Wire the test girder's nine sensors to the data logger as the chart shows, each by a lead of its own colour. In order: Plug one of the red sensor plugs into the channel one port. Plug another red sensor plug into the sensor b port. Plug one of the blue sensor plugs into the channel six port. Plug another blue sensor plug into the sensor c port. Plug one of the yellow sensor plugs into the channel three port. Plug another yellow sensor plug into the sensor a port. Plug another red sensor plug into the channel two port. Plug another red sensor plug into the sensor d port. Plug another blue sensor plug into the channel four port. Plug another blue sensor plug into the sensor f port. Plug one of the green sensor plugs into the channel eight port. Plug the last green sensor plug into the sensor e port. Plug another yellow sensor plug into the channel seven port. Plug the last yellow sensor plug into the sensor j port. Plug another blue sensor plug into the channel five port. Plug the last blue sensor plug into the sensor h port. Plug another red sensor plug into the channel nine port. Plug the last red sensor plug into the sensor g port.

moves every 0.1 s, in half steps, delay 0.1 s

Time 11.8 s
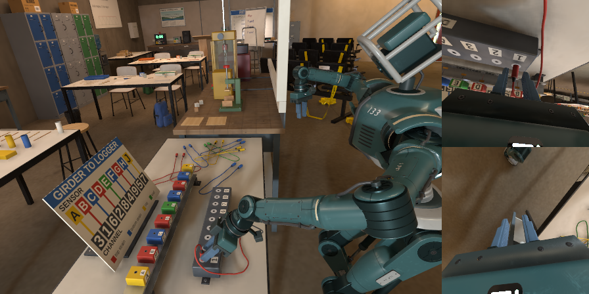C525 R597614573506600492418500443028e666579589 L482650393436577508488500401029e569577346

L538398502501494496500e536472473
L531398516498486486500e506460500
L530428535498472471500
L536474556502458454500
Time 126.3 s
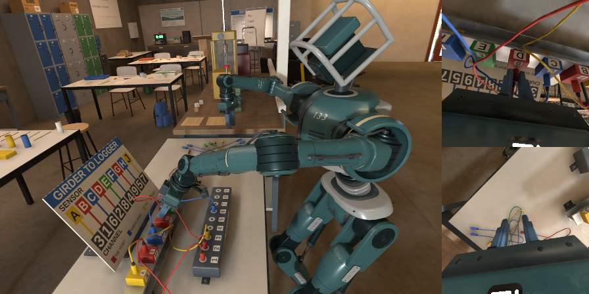C525 R508614553508599494447500415028e565579595 L445639424445583507488500401013e527563376

L506530499
L506532499
L506526499
L506528499
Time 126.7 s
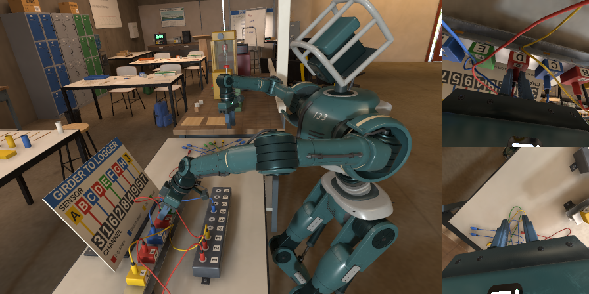C525 R508614553508599494447500415028e565579595 L445640424445583507488500401013e527563376

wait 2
L504518501
L502508500
L502502500
L502498500
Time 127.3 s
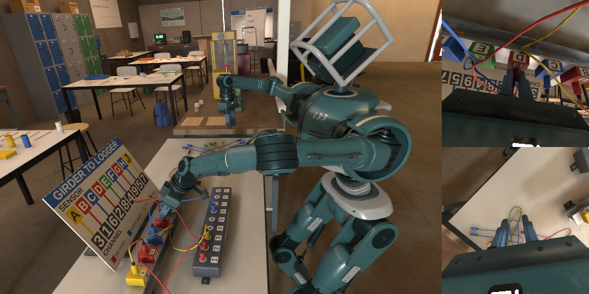C525 R508614553508599494447500415028e565579595 L445640424446584507488500401013e527563376

L502496500
hold
hold
L500500500
hold
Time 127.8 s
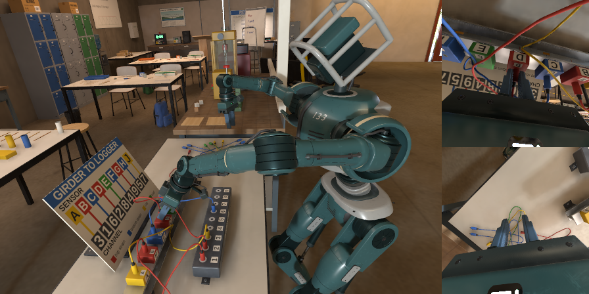C525 R508614553508599494447500415028e565579595 L445640424447584507488500401013e527563376

hold
hold
L502500500500500500516
hold
hold
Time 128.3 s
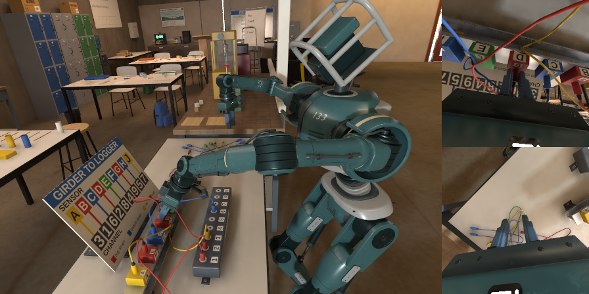C525 R508614553508599494447500415028e565579595 L445640424447584507488500401015e527563376

hold
R498502504500496498500 L502492498
R491504511499486496500 L510476497
R483510520497470494500 L520452499
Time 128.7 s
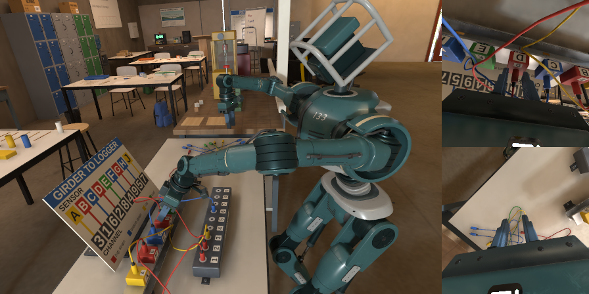C525 R508614553509599494448500415028e565579595 L445639424447584507488500401029e527563376

R473516535496448487500 L531422498
R464520546494432483500 L535400492498498498500
R460522549496426481500 L534394482499494496500
R457524551500424482500 L544408469499490492500
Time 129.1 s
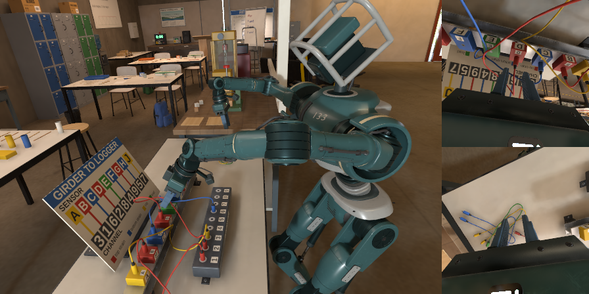C525 R502617560519598496482500402028e559578593 L451623423447584506489500401029e532553371

R457524553503422480500 L565446446500480486500e549456464
R457522553506422481500 L584480428501472480500
R455522551508422483500e455492476 L591498421501470478500
R453522551510422483500e459490477 L593506419501470478500
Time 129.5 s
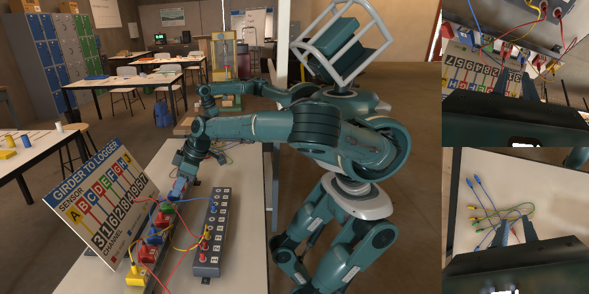C525 R492622572531594513539499408028e547577588 L465610412454589499502501400029e543544363

R453520553514422486500 L593508419501470476500
R453522553515422490500 L593508419503468476500
R451524550517422492500 L593506421505468478500
R451522550519422494500 L593508421507470479500e569534436
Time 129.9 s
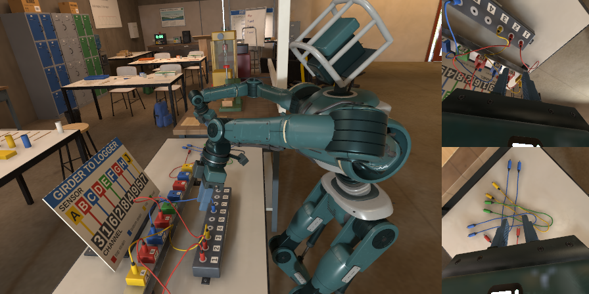C525 R482627583526588539584499445028e540576584 L485611395470595493525500403029e556544350

R452522548519422496500 L593508421509470479500
R452522548520422499500 L593508421509468479500e576554443
R452524548520422502500 L593506421509468479500e579562449
R452524546518422504500 L593506419511470479500
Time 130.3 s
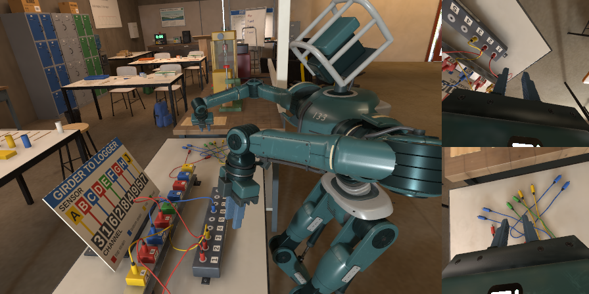C525 R471632594500580560600499501028e542578586 L505612378486599494547501412029e573553337

R450522544517422506500 L593506419510470481500
R452526544517422510500 L590508423510470481500
R452538544514422514500 L584508428512470483500
R459552539511434511500 L570504440510476487500
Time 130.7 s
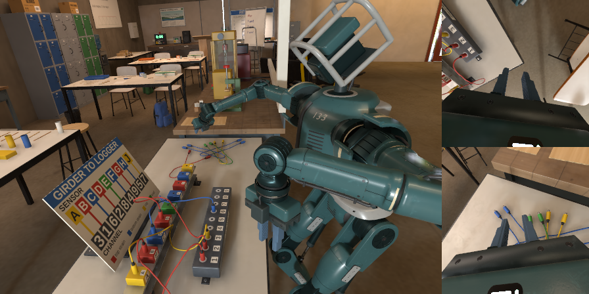C525 R461638604461571559583499556028e553580591 L525613361500600501565501424029e592568329

R473562525507458509500 L543504463505486491500
R482558512503480506500 L518504482503494494500
R492538503 L505502493
R496516500 L502500496500498498500
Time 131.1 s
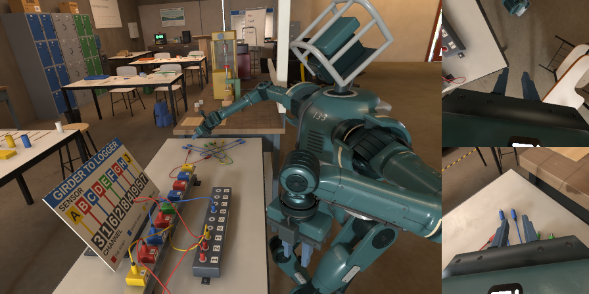C525 R454650611439564547560499580028e556583592 L535614353506600507574501433029e601578328

hold
hold
hold
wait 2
R493506505500498500500
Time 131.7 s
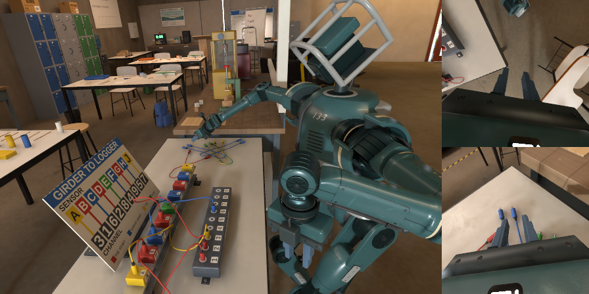C525 R453652611438564546560500580028e555583592 L536614352507599508574500433029e602578328

R483512510500494500500
R468524516500492500500
R459534521500490500500e450508480
R461538519500490500500
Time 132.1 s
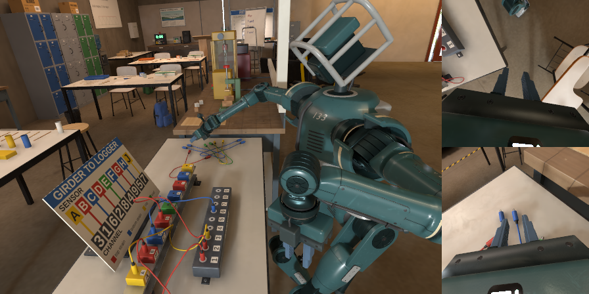C525 R449655613437564544557500582028e551584590 L536614352507599508574500433029e601578328

R470534514500492500500
R487530508
R493520505
R498512502
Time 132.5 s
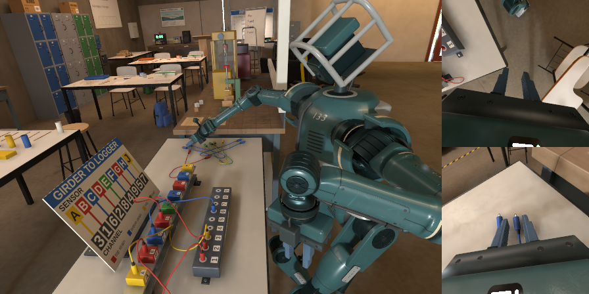C525 R443663616435564540552500585028e542587586 L536614352507599508574500433029e601578328

hold
hold
R500504500500500498471
hold
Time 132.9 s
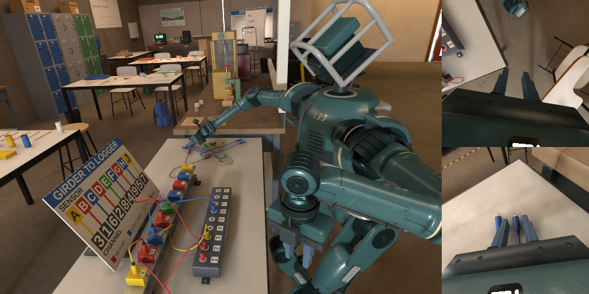C525 R443664616434564540552500585028e542588585 L536614352507599508574500433029e601578328

hold
hold
R504502502
R504488501
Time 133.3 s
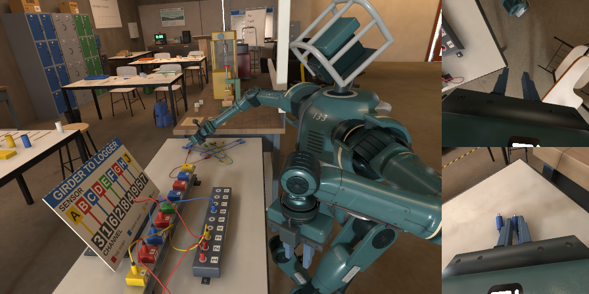C525 R442664616434564540552500585013e541588585 L536614352507599508574500433029e601578328

R506468499
R507434495498502500500
R511408491498504500500
R514396488497508496500
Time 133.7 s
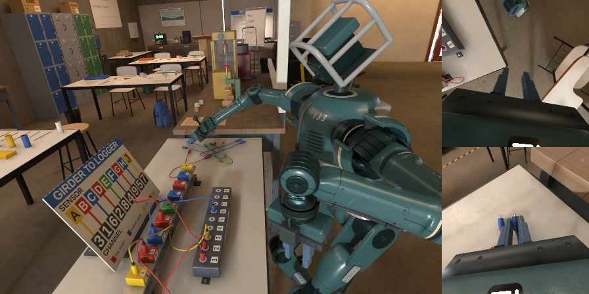C525 R444659616435564541553499585012e546584588 L536614352507599508574500433029e601578328

R514396486493516491500
R514400484490526487500
R517406480484536482500
R519416476479546477500e458464479
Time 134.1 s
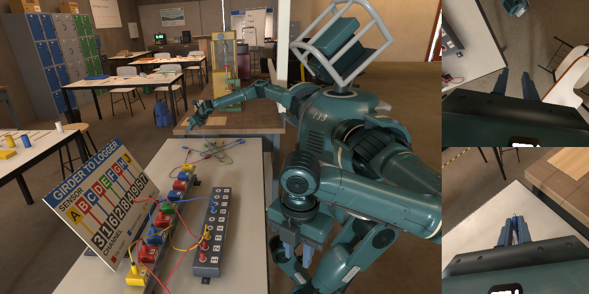C525 R447633613444570544562500578012e552579591 L536614352507599508574500433029e601578328

R519424474475552477500
R519426474471556478500
R521428474468556480500
R522430472468556486500
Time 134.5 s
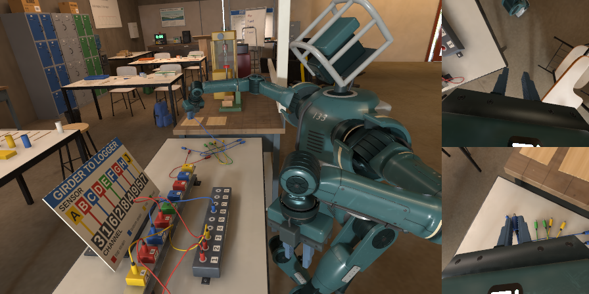C525 R452616608474586544586501550012e542572585 L536614352507599508574500433029e601578328

R520430470467556490500
R520430470465554492500
R522430470464554496500
R522430471464554499500
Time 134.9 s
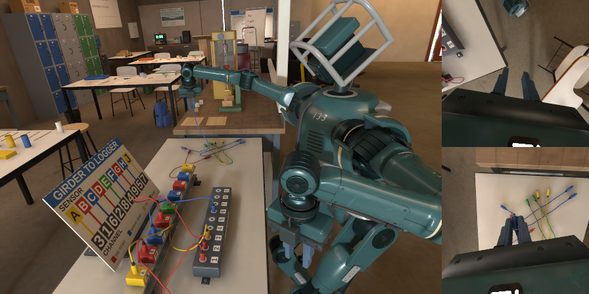C525 R456602602495596528599501516012e531564576 L536614352507599508574500433029e601578328

R520430470465554504500
R520430470467554508500
R520432470467554510500
R520432472466554514500
